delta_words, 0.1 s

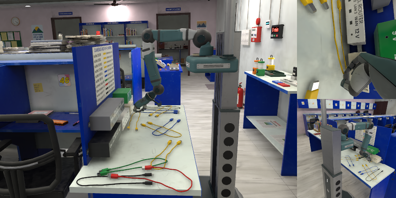R -87 517 1687, -22 81 54, -93 0 -36, 0, tips 17 39 106, 19 52 107, 7 44 66. Base. Camera 546, -1 24 97, 100 3 0

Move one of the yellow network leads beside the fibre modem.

R right 3 down 9 away 28 cw 3t500502499i500498499m500501500 B500500500
